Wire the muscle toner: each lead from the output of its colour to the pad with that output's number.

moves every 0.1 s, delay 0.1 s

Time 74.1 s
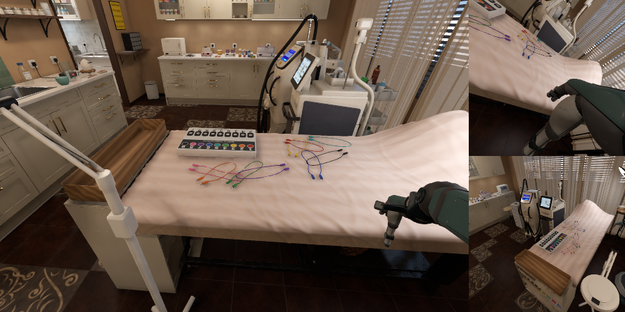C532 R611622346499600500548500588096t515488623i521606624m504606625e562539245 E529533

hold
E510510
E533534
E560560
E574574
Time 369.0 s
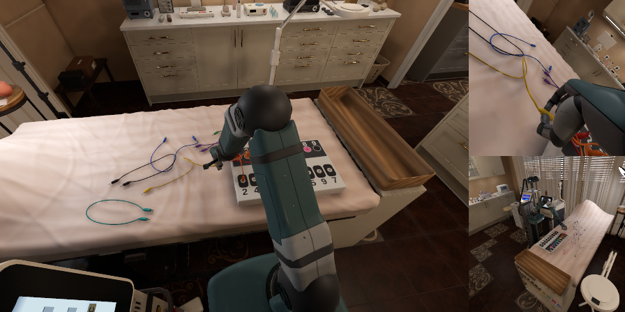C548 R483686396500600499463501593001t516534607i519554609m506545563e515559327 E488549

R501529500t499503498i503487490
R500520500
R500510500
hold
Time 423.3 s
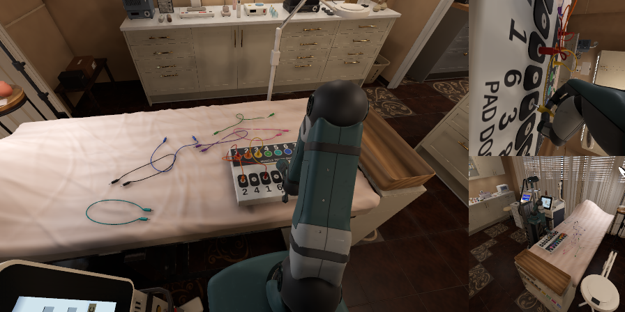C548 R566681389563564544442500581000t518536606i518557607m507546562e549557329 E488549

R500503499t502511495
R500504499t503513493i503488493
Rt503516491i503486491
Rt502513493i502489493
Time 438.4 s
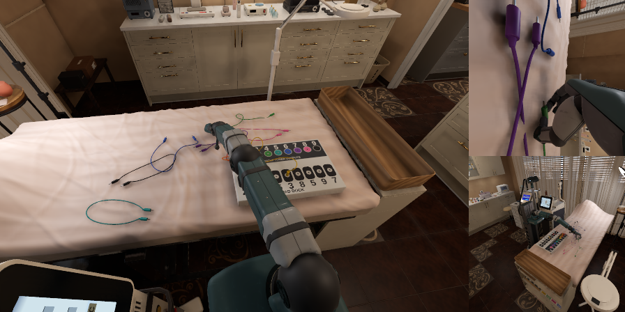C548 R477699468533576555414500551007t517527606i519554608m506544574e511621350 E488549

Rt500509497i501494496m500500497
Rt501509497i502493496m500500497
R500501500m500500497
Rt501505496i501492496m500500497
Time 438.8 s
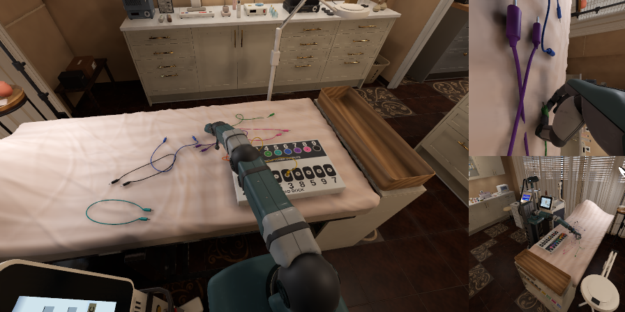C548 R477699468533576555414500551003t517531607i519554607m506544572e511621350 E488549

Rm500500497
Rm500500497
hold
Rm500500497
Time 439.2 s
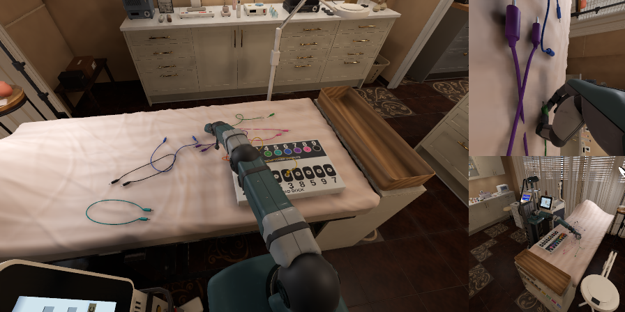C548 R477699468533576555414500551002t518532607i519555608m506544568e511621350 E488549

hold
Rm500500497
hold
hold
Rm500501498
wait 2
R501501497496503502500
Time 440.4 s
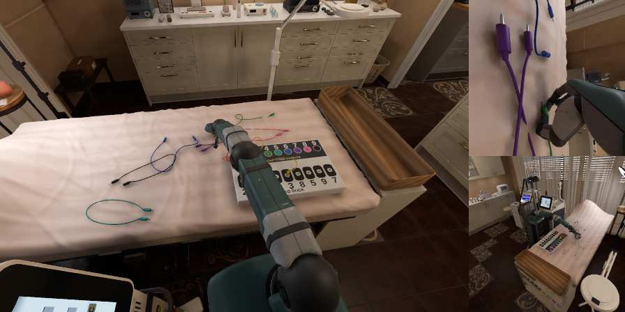C548 R478699464532584543419500559002t518532607i520555608m506545562e512617350 E488549

R503496488489512509500i500496498m500500502
R503496488490513509500
R502497489491513509500t500502499i500496499m500500502
R500498492492513509500
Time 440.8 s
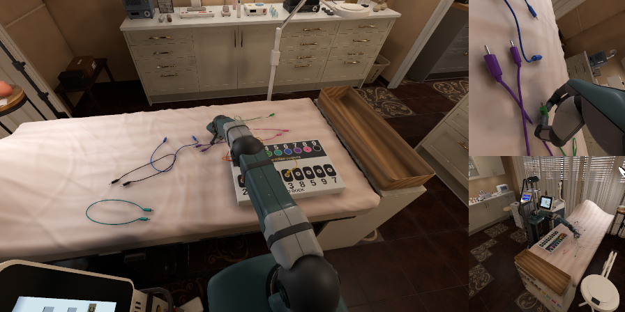C548 R479698458526593524432500573004t518530607i519553607m506545564e512612350 E488549

R498499494492514510500
R496500496493514510500
R494501497494514510500
R492501498494514510500
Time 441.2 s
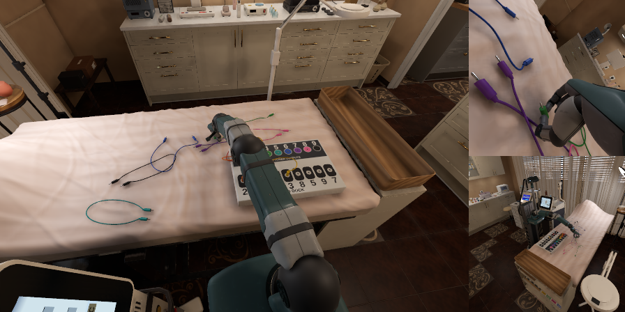C548 R477698455515598509448500586004t517530607i519554608m506545565e512610350 E488549

R492502499495514510500
R492503500496514510500
R492502500496514510500
R492502499497514511500
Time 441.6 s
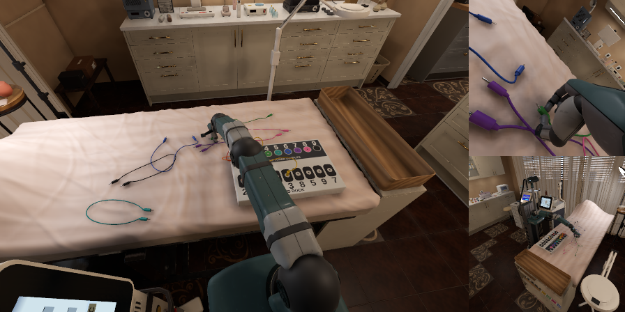C548 R473699454499600499470501595003t517531607i519554608m506545565e512614350 E488549

R492503499498514511500
R492503499498514512500
R492503500499514512500
R491502500499513512500
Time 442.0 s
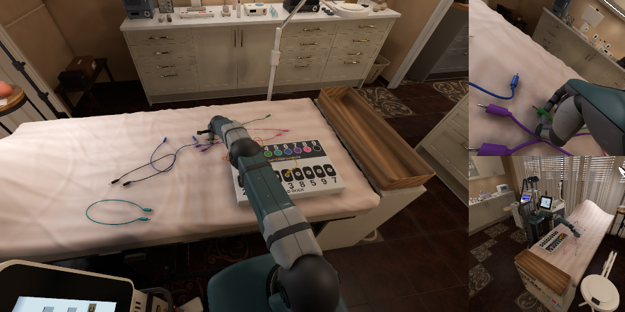C548 R469700454481598499491500600003t518531606i519553608m506545565e511614350 E488549

R491502499499512511500t500503499i501496498m500499501
R493503499500510510500
R495503499501508508500
Ri501495497
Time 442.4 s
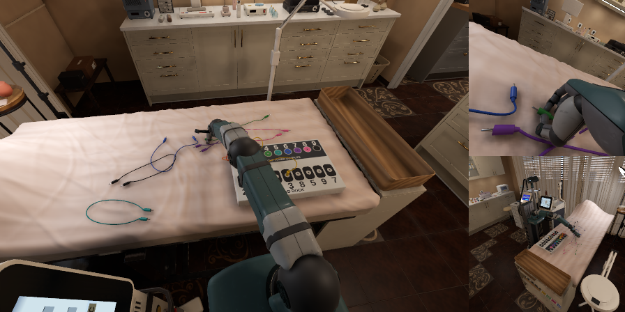C548 R465700454468595502506500600001t518532606i519554608m507544566e510612349 E488549

R498503500t501503498i501494497m500501498
Ri501493496
Rt500504497m500501498
Rt500504497i501492496
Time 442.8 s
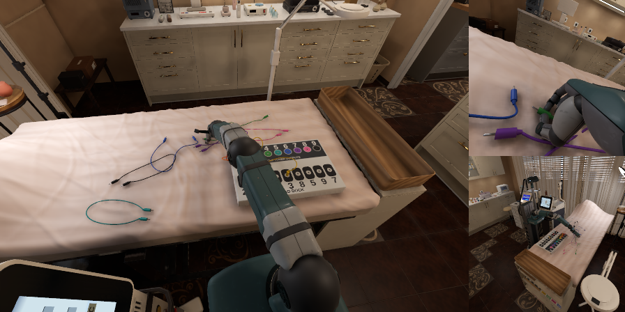C548 R465700454466594503508500600001t518533606i519554608m507545564e510612349 E488549

Rm500500499
R500500500500500500500
hold
hold
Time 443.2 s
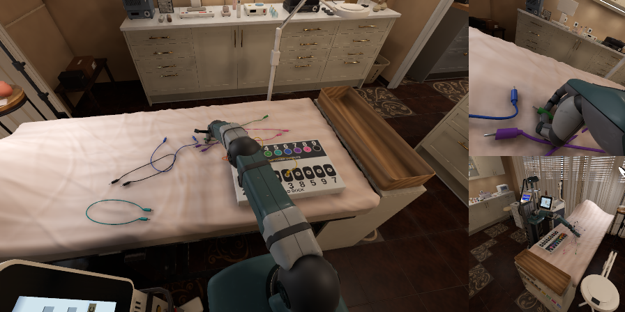C548 R465700454466594503508500600001t518533607i519554609m507545563e510612349 E488549

R500501500
Rt499503499i501494497
Rt500501499i500498499
Rt500499500i500501500
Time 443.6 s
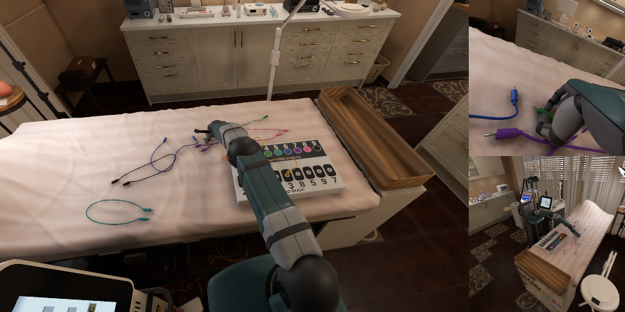C548 R465700454466594503508500600001t518533607i519554609m507545563e510612349 E488549

Rt500496501i499503500
Rt500494501i499506499m500500501
Rt499490499i499514498m500499505
Rt499493499i499511499m500500506
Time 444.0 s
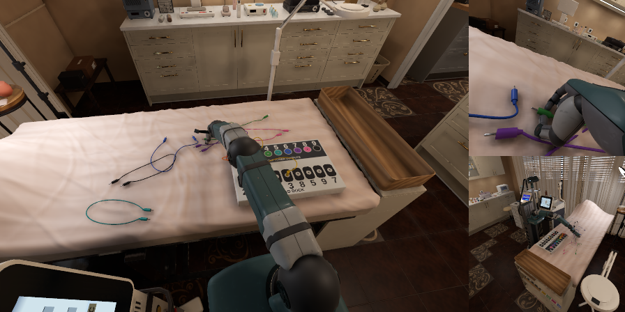C548 R465700454466594503508500600008t518529607i518559608m507545563e510612349 E488549

Rt499496499i499506499m500500506
Rt500503500i500500501m500500506
Ri500499500m500499505
Ri500499500
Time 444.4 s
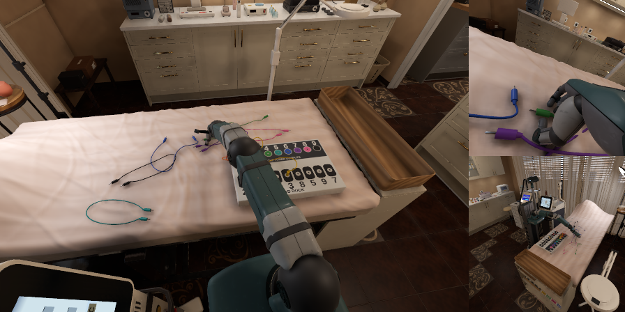C548 R465700454466594503508500600015t517526606i517567608m507544572e510612349 E488549

hold
hold
R499501498t500503500i501495500m500500501
R498503496
R498503496t500503500i501495500
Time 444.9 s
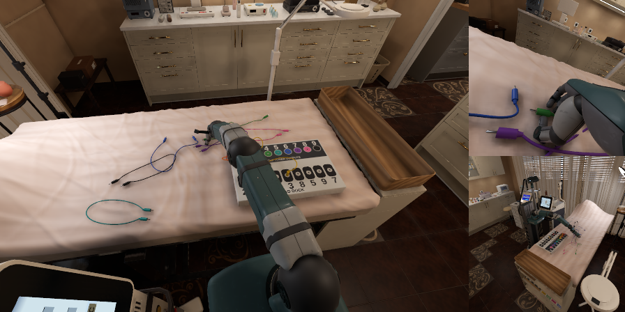C548 R464701453466594503508500600011t518528606i518565608m507543574e510612349 E488549

Rt500502500i500495500
Rt500502501i500495500
R500502500t500502501i500495500
Rt500503500i501495500
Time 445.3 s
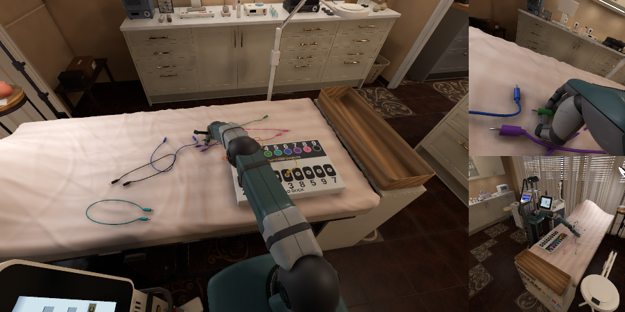C548 R464701453466594503508500600004t518532606i518558608m507543574e509611349 E488549

Rt500500499i500499500
Rt501503498i501497498m500500498
Rt501507497i501494496m500500497
Ri501493496m500500497
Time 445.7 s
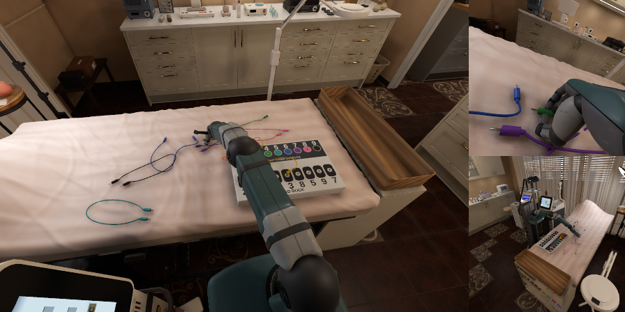C548 R464701453466594503508500600002t518533606i519557607m507543573e509611349 E488549

Rt500508497i501492497m500500497
Rm500500497
Rm500500497
R500502500500499499500t500510495i502490495m500500497
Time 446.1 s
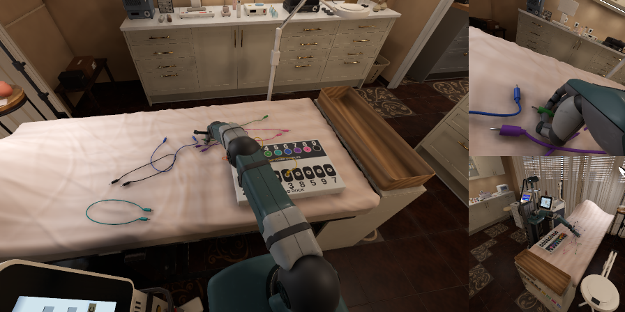C548 R464701453466594503508500600001t518534606i519556607m507543569e509611349 E488549

R500501500499494494500t501517490i503484490m500500497
R500501500499489490500t502522486i504480486m500500497
R500501501500487489500t502521487i504482487m500500497
R500499501500487490500t502522487i504480487m500500497
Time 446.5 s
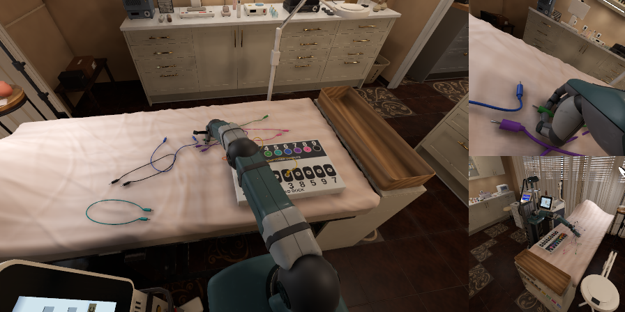C548 R464701453475597499497500600000t519535606i519555607m507544566e509613349 E488549

R500492500500492494500t502521487i504481487m500501498
R500483500500497498500t502519489i504482489m500501498
R500470501501498499500t501515491i503486491m500501498
R501463501501498498500t500511494i502489494m500501498
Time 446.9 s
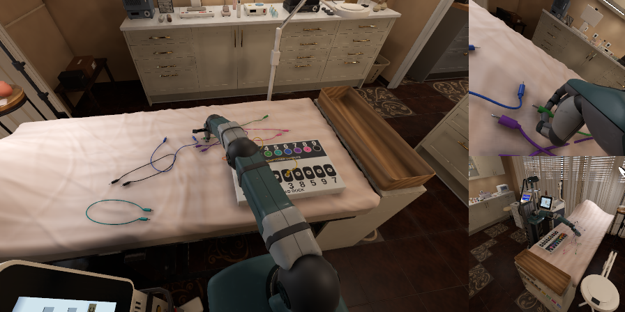C548 R464696452483599497487501599000t519535606i519555608m507544563e509613349 E488549

R505457504502498498500i502490494
R512454507504498498500
R521456512506498498500
R527460517508499498500
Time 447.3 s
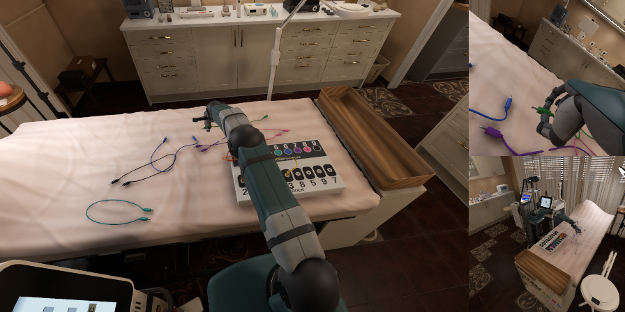C548 R468677455486599502483496599001t517534606i521555608m507545561e511600348 E488549

R531464520509501499500
R534466521510502499500m500500501
R535468521511502499500
R534468522511502499500
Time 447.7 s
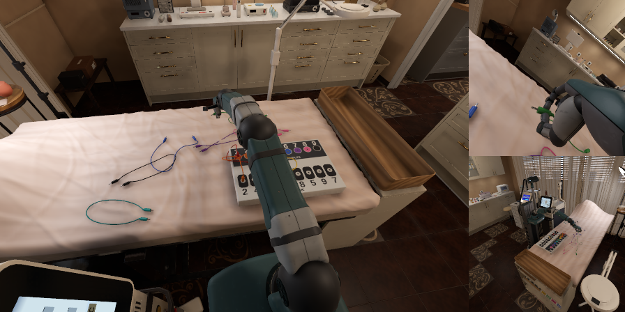C548 R482662464488598516484482597001t517534606i521555608m507545562e517590347 E488549

R534468522511503499500
R535468521511503499500
R535468521511503499500
R535468521510503499500
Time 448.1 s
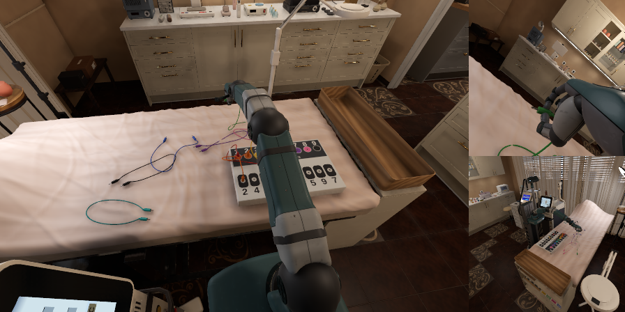C548 R498646475491594534488465593001t517534606i521555608m507545562e525585347 E488549

R534468521510503499500
R534467520511503499500t503512493
R534464515510503499500
R533461509509504499500
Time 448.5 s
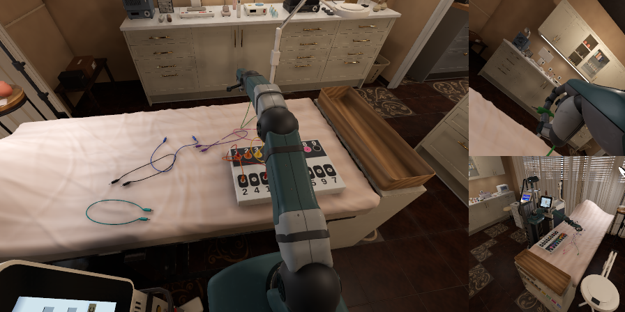C548 R511633483494588546492453588001t518534606i521555608m507545562e529585348 E488549

R530458501507503499500
R527457494506503499500
R523456487504503499500
R521455482502503500500
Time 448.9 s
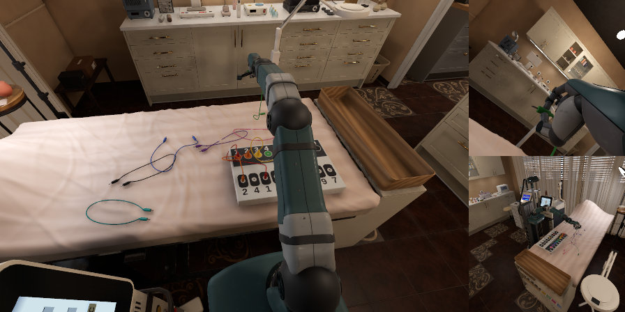C548 R524612482498583556495444583001t519534606i521555608m507545562e535573342 E488549

R519456479501503500500
R519456479502503500500
R518457480
R516459482501502500500
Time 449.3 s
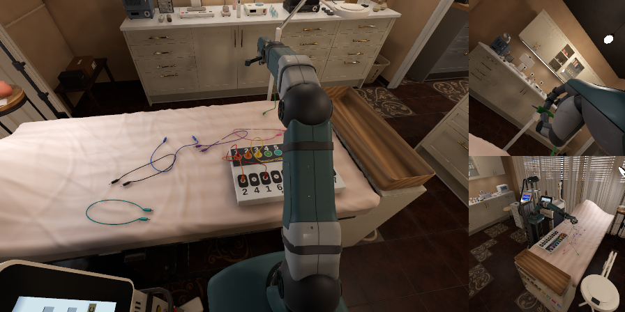C548 R532595475499581558499442581001t519534606i521555608m507545562e537562334 E488549

R511461489
R505463496500501500500
R501465500
R500467500
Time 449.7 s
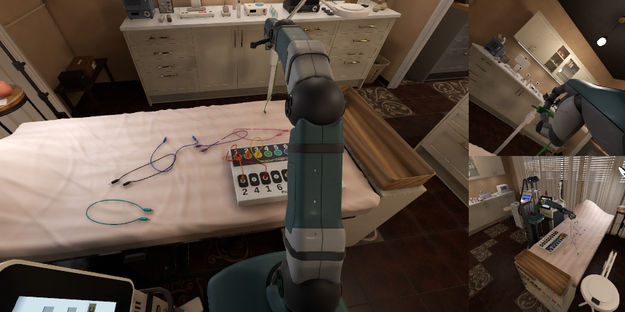C548 R535579471500581559500441581001t519534606i521555608m507545562e539556328 E488549

R500469500
R500470500
R499471501
R499474501
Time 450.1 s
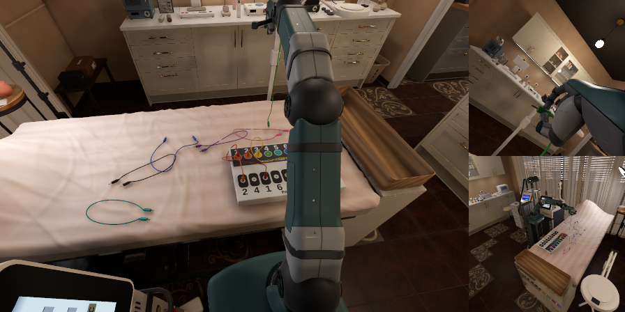C548 R535565471500581558500442581001t519534606i521555608m507545562e539557330 E488549

R500484500
hold
R500499500
hold
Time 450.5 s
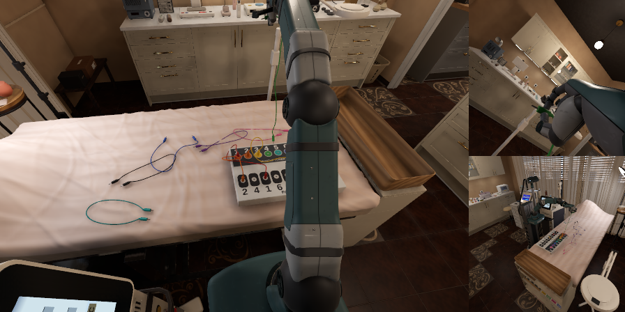C548 R535560471500581558500442581001t519534606i521555608m507545562e539559332 E488549

hold
hold
R496499495500499500500
R491497490499499500500
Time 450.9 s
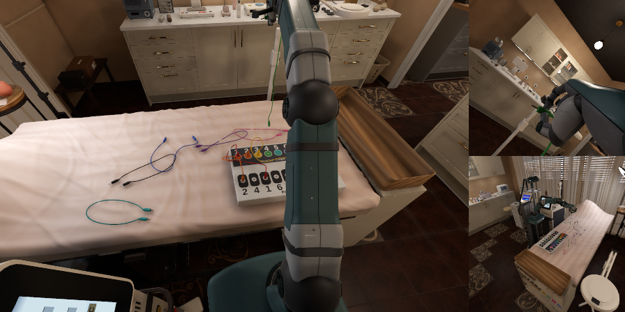C548 R535560471500581559500441581001t519534606i521555608m507545562e538559332 E488549

R481495484497497500500
R472495480496496500500t503512493i500490495
R467496478495495500500
R465496476495495500500
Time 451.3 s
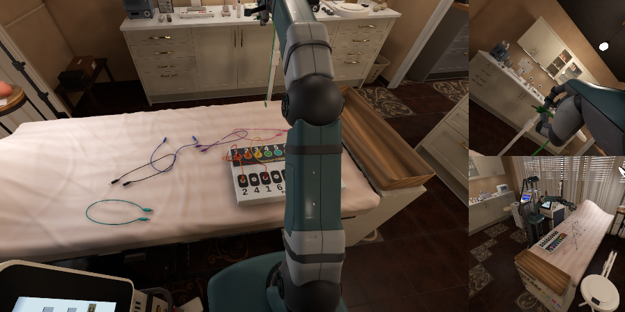C548 R525558463497583555496445583001t520534606i524555608m507545562e536554326 E488549

R464496476495494499500t502515491i496487491
R464497476495494499500t502514492i495488492
R463498476495494500500t503514492
R463497476495494500500t503516491
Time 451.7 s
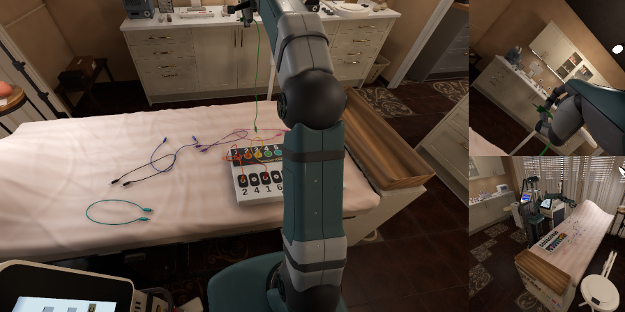C548 R510557453494587549488451586001t521534606i520555608m507545562e532548319 E488549

R464498476494494499500t501513493i501490495
R463499477494494499500t500515491i502488493
R463499477495493499500t500517490i503486491
R463499476495493499500t500519488i504484489
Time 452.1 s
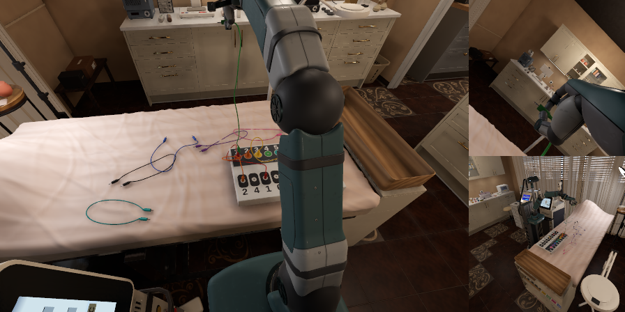C548 R495556442491591541479458588000t522535606i519555608m507545562e529545313 E488549

R464499475495493499500t500517490i503485490
R464500476495493499500t499514492i502487492
R463500476495493499500i502488493
R462500476495493499500
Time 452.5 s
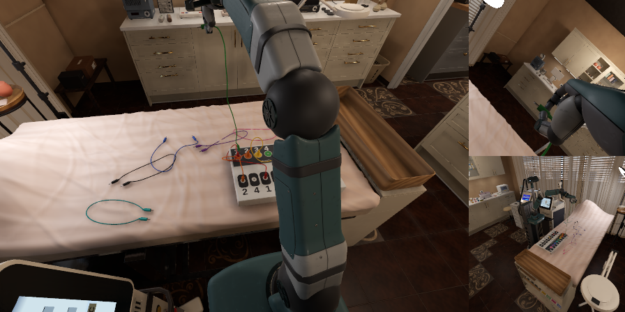C548 R479556432489594534470465588000t522535606i519555608m507545562e525543310 E488549

R462500476495493498500t500517490i502485490
R463500476496493498500t500514492i500486491
R463500476496493498500t500516490i501484489
R463500475495493498500t501519488i503483488
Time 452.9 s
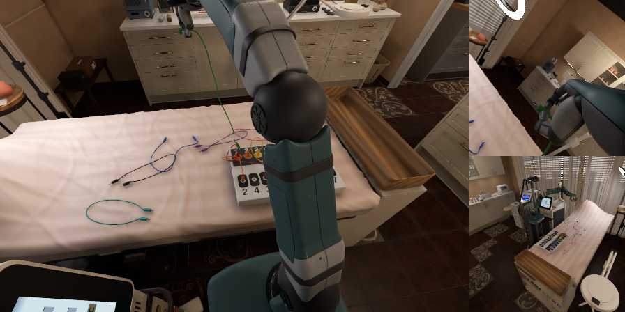C548 R464556421488596526459471587000t521535606i519555609m507545562e521543308 E488549

R463500476495493498500t501521486i504481486
R463501476496492498500t501523485i505480485
R463500476496492498500
R464499476496493498500
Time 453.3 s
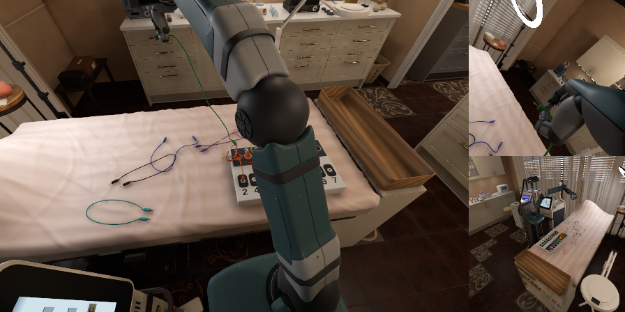C548 R448557410489598519449478583000t521536606i519555608m507545562e516544308 E488549

R468500479496494498500t501520486i505481486
R474500483497495498500t501522484i505479484
R484499489498497499500t501521486i505481486
R492499494t500517489i504484489m500500499
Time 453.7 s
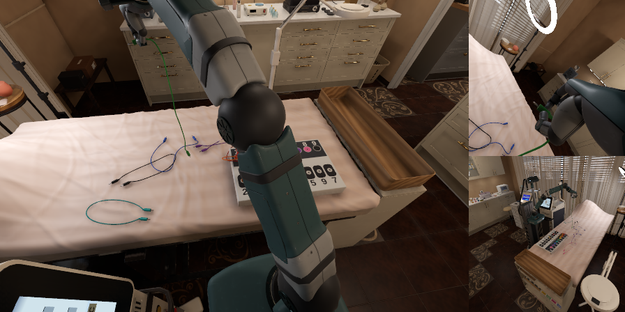C548 R436556402491599513441484579000t521536606i519555608m507545562e509548310 E488549

R497499498500499500500t499513492i503487492
R499500499t499510494i502490494
hold
Rm500500501
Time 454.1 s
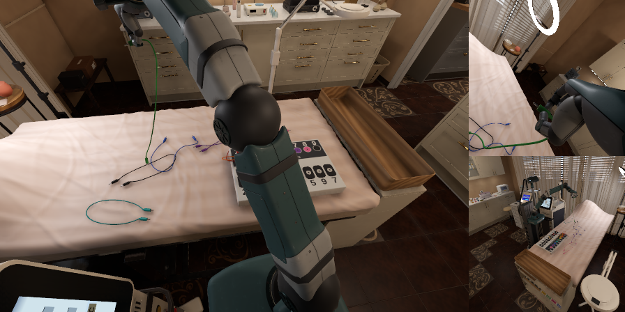C548 R435556401491599513441484579000t521535606i519555608m507545561e507549311 E488549

hold
hold
hold
hold
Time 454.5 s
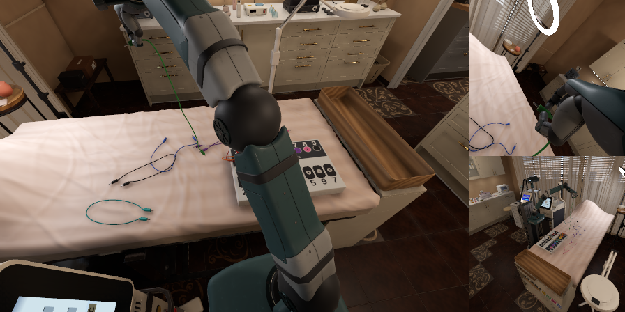C548 R435556401491599513441484579000t521535606i519555608m507545562e507549310 E488549

hold
hold
hold
hold
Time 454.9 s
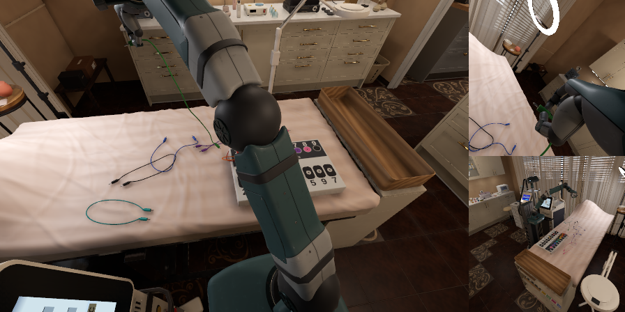C548 R435556401491599513441484579000t520535606i519555608m507545562e507549310 E488549

hold
hold
Rt498511494
hold
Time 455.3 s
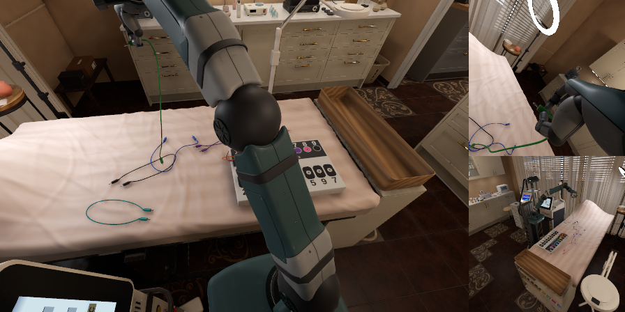C548 R435556401491599513441484579000t520535606i519555608m507545562e507549310 E488549

hold
hold
hold
hold
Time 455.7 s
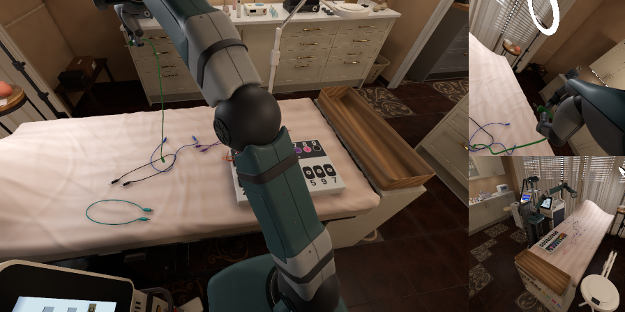C548 R435556401491599513441484579000t519535606i519556609m507545562e507549310 E488549

hold
hold
hold
hold
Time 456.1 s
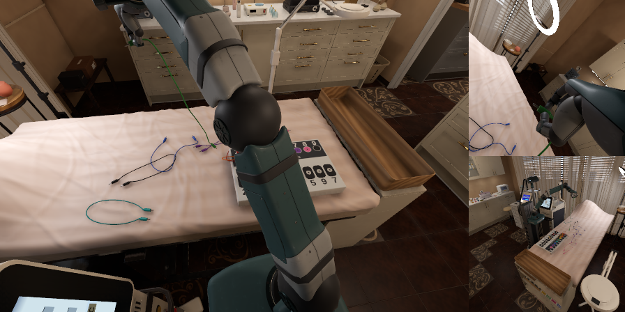C548 R435556401491599513441484579000t519535606i519556609m507545562e507549310 E488549

hold
hold
hold
Rt500510494i502489493
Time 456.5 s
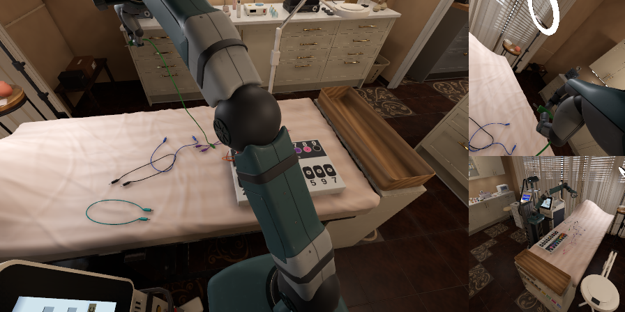C548 R435556401491599513441484579000t518535606i519556609m507545562e507549310 E488549

hold
hold
hold
hold
